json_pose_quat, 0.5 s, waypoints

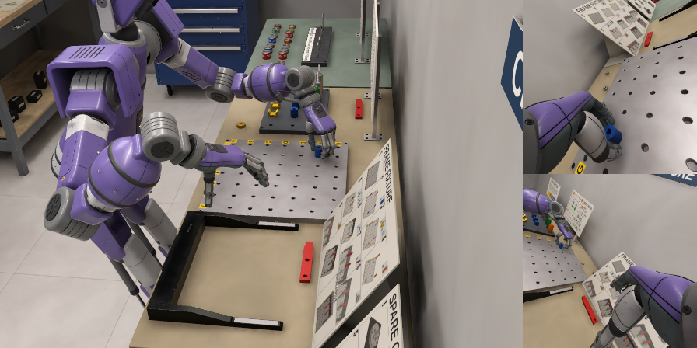R 388 -383 243, 14 10 -98, 81 56 17, 96, tips 15 -12 123, 21 106 124, 4 106 125, -13 107 122. L 529 147 20, 0 0 -100, -70 71 0, 38, tips 15 -20 124, 24 -73 125, 6 -74 126, -10 -42 62. Base. Camera 626 -1335 924, -15 82 -55, 99 15 -6
{"right": {"position": [0.388, -0.383, 0.243], "rotation": [0.040, 0.462, 0.883, 0.077], "gripper": 0.096, "thumb": [0.015, -0.012, 0.123], "index": [0.021, 0.106, 0.124], "middle": [0.004, 0.106, 0.125], "ring": [-0.013, 0.107, 0.122]}, "left": {"position": [0.529, 0.147, 0.020], "rotation": [0.000, -0.381, 0.925, 0.000], "gripper": 0.038, "thumb": [0.015, -0.020, 0.124], "index": [0.024, -0.073, 0.125], "middle": [0.006, -0.074, 0.126], "ring": [-0.010, -0.042, 0.062]}, "base": [0.000, 0.000, 0.000]}

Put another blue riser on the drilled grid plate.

{"left": {"position": [0.529, 0.147, 0.031], "thumb": [0.016, -0.021, 0.124], "ring": [-0.010, -0.040, 0.066]}}
